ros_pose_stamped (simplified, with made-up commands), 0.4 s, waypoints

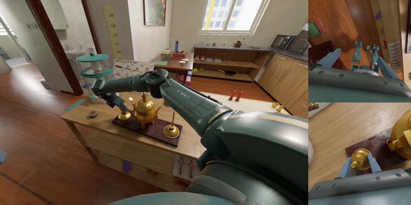R 636 -205 105, 15 -45 -88, -95 -32 0, 45. L 314 160 355, 0 0 -100, 0 -100 0, 110. Base. Head -37 36. Camera 99 -53 519, 65 -49 -59, -60 -80 0
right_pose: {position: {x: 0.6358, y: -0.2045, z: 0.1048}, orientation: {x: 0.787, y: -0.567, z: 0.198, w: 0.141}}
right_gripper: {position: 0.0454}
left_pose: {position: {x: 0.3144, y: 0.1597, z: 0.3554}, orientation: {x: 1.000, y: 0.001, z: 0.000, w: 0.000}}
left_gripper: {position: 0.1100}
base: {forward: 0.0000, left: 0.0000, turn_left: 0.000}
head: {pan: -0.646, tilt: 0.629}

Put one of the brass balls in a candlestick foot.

right_pose: {position: {x: 0.6354, y: -0.2043, z: 0.0893}, orientation: {x: 0.787, y: -0.567, z: 0.199, w: 0.140}}
right_gripper: {position: 0.0387}
left_pose: {position: {x: 0.3142, y: 0.1598, z: 0.3554}, orientation: {x: 1.000, y: 0.001, z: 0.000, w: 0.000}}
base: {forward: -0.0001, left: -0.0002, turn_left: 0.000}
head: {pan: -0.644, tilt: 0.629}
